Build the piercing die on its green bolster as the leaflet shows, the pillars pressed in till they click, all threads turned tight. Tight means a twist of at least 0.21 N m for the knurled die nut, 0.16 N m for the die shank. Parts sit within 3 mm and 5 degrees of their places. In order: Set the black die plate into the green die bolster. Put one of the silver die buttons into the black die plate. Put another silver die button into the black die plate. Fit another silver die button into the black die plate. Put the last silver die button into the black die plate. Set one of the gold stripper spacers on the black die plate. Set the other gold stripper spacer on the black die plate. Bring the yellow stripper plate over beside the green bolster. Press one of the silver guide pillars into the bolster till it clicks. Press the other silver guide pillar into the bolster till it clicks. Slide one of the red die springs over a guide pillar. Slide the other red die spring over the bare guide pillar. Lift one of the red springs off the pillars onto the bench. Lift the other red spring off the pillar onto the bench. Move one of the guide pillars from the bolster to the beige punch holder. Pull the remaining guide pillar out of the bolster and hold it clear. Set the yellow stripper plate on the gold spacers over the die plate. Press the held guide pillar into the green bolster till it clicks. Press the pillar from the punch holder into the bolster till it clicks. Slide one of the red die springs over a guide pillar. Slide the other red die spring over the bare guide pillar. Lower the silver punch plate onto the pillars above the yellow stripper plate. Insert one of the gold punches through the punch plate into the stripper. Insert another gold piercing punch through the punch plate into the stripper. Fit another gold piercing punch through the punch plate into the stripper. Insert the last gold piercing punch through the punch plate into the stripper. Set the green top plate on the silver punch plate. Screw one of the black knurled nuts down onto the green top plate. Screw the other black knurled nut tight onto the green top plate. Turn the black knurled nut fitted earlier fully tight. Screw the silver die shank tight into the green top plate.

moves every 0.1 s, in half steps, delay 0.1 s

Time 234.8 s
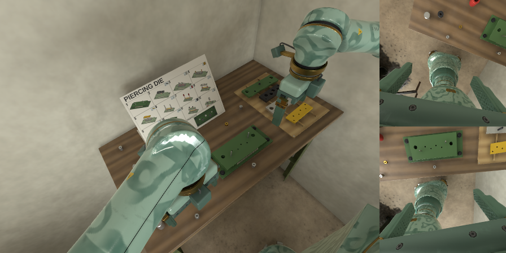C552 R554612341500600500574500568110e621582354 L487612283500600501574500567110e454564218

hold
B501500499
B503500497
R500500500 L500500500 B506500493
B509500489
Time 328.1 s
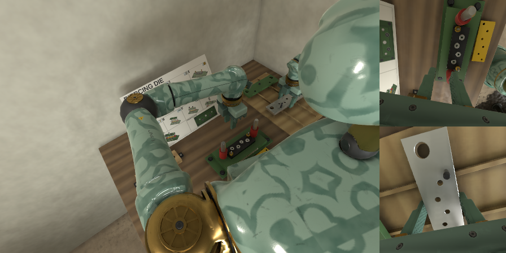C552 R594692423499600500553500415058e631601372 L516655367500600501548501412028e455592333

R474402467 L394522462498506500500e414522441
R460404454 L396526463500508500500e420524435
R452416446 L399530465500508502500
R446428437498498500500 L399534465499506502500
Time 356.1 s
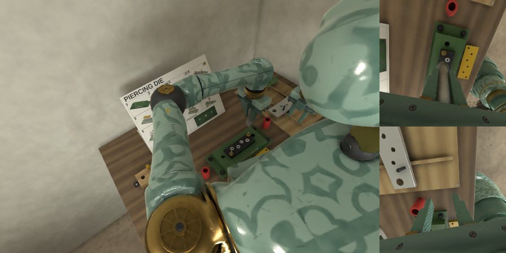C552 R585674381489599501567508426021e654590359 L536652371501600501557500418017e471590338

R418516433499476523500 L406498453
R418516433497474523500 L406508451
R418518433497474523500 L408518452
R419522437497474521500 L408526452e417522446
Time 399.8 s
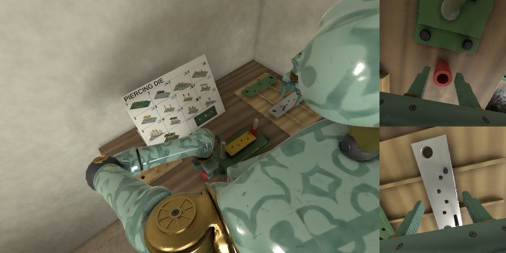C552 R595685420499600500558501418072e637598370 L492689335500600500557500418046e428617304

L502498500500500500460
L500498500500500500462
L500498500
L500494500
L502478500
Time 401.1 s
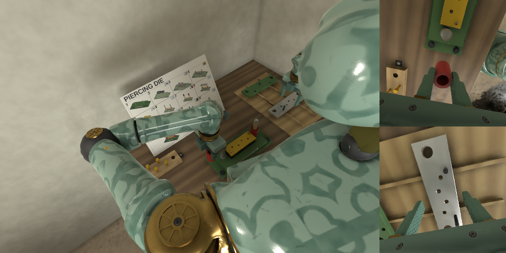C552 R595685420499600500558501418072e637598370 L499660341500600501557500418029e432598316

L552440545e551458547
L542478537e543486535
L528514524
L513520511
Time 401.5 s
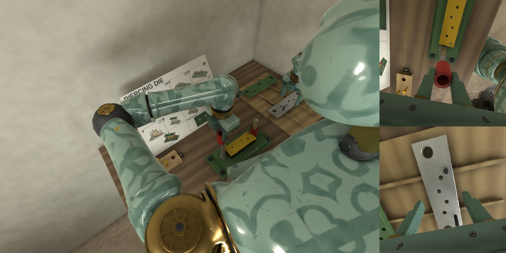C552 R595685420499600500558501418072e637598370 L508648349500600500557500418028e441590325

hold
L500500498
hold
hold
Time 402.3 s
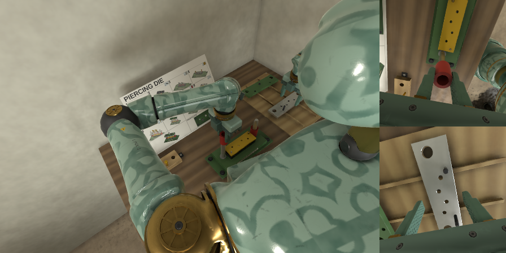C552 R595685420499600500558501418072e638598370 L511653351500600500557500418028e443594326

L500520498
L500526498
L500542498
L500556500
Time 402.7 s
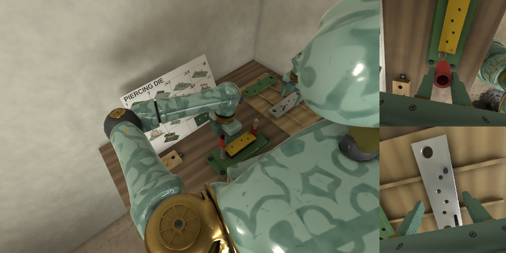C552 R595685420499600500558501418072e638598370 L511658351499600500557500418028e444597326

L502564500
L501564498
L500564498
L500560498e506548484
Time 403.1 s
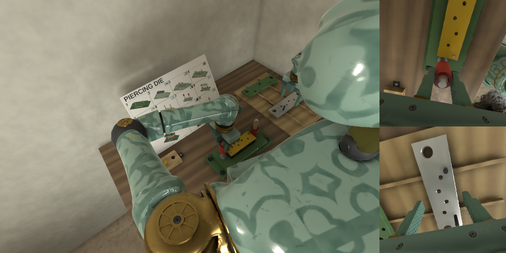C552 R595685420499600500558501418072e638598370 L511672352499600499557500418028e445606325

L501540498
L500518498
hold
hold
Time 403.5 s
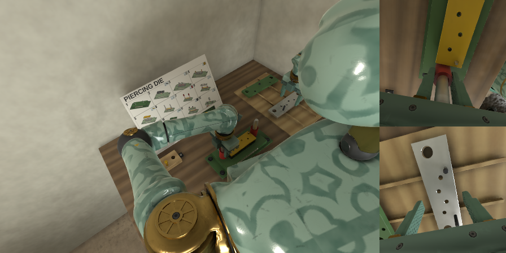C552 R595685420499600500558501418072e637598370 L511681352499600500557500418028e446613322

R500514500 L500500500500498500513
R498530499
R498540499
R500538498 L501494498
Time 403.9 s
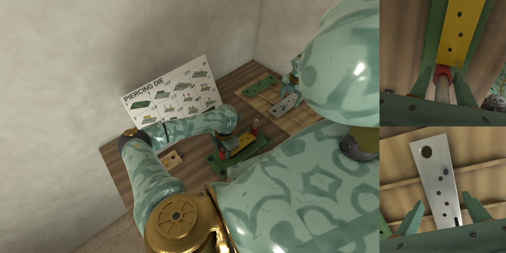C552 R595687420499600500558501418072e636600370 L511681352499600500557500418041e446613322

R502522500 L500472498500502500500
R500506500500500500460 L498448499
R500498500500500500460 L492424500500506500500
R500498498500500500460 L483410498500508500500
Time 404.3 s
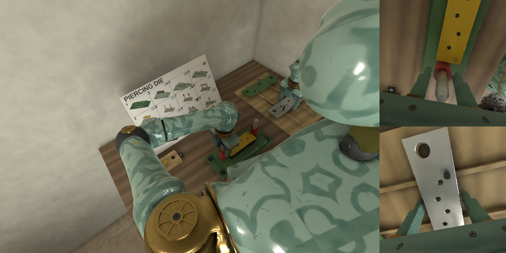C552 R595694420499600500558500418057e634603370 L511675351500600500557500418041e445610323

R500498498500500500490 L464412496500508500500
R500494498500500500490 L447422492500508500500
R499474496500500500490 L426446491498510500500
R494448493 L409472489498510500486e437486443
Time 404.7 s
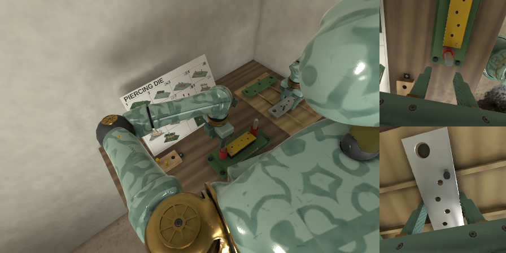C552 R595694420499600500558500418058e634603370 L504657351500600501552501414041e438597322

R479416482 L402498487500510500500e436510429
R465394465 L402516487500508500500
R451396452 L406530488500508500500
R445410441 L409540489500508500500
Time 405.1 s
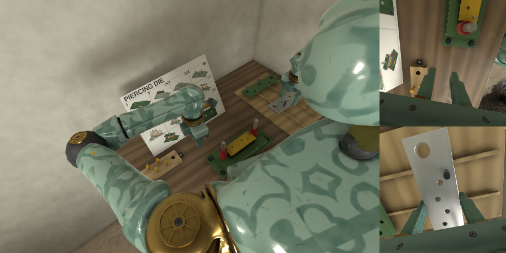C552 R592680416500600500558500418058e639595369 L484655349500600500545500411027e424597308

R437426433 L411548491500510502500
R431434428 L415552490500508502500
R428440423 L419558489500508500500
R426446423 L425560489502508500500
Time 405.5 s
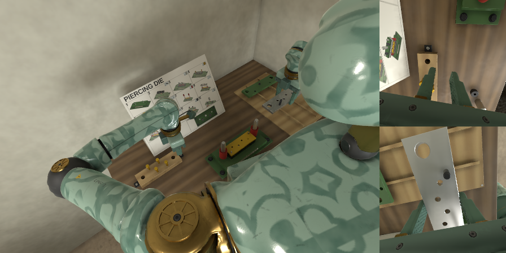C552 R579665402500600500558500418058e640589369 L465665348500600500539500408027e417602294

R425454421 L443554493502508500500
R425460419 L462542495500506502500
R423464418 L481524496
R423468418
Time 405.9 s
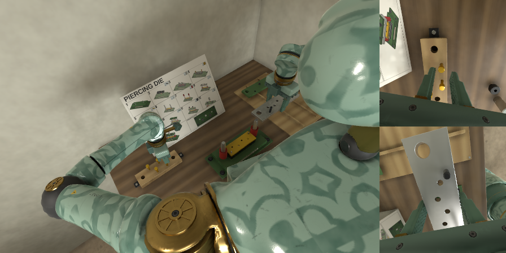C552 R566657388500600500557500418058e634586373 L453676346501600500535500406027e415606286

R422476416
R422482416
R422492416
R425502419
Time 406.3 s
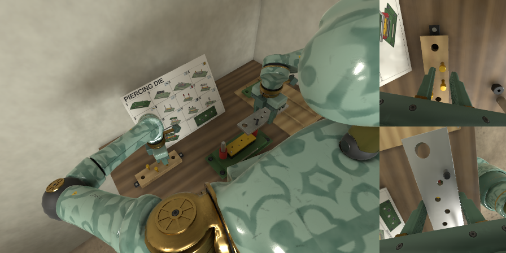C552 R547653368500600500557500418058e618586378 L451678346500600500534501406027e415607285

R443518436
R463526459
R485516481
R496500493
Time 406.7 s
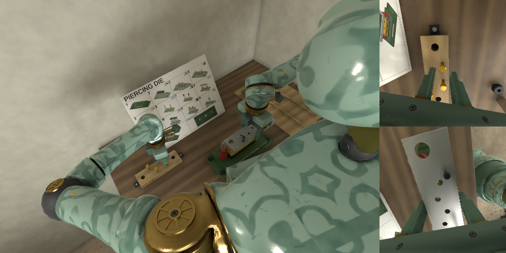C552 R535657355500600500558500418058e602591380 L451678346500600500534501406027e415607285

hold
hold
R480510527
R463524552
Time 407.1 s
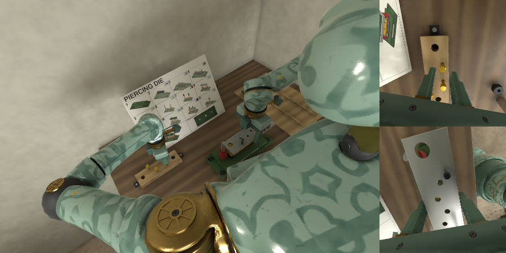C552 R534658354500600500558500418058e601592380 L451678346500600501534501406027e415607285

R471518540
R489504515502502500500
R500500500
R503502495
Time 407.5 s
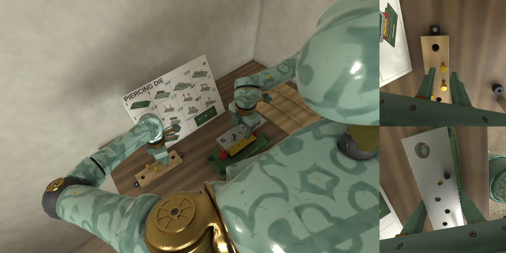C552 R529663362500600500557500418058e598594380 L451678346500600500534500406027e415607285

R501510498
R500520500
R500542500
R500556498
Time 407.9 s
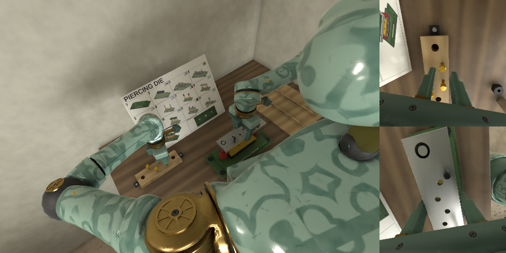C552 R529666362500600500557500418058e598596379 L451678346500600500534501406027e415607285

R502542500
R500514500
hold
hold
